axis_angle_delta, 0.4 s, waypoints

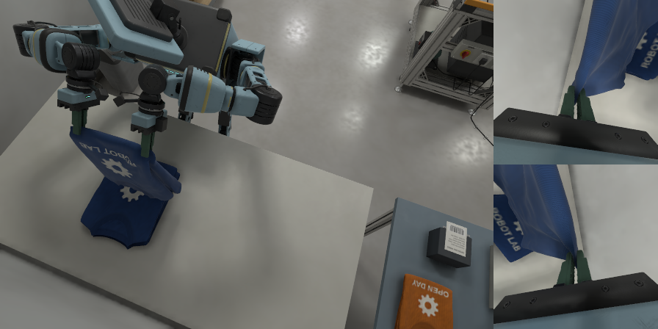R 563 -110 406, 67 -2 -74, 74 -1 67, 7. L 565 108 405, 66 0 -75, -75 0 -66, 7. Base. Camera 853 475 1159, -41 -10 -91, -31 95 4

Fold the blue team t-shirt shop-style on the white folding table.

right position: 0.0 0.1 0.0; rotation: 0.33 -0.41 -0.85 0.1; gripper: 0.6
left position: 0.0 0.1 0.0; rotation: -0.03 -0.63 -0.78 0.1; gripper: 0.6
base: 0.2 -3.4 -0.9
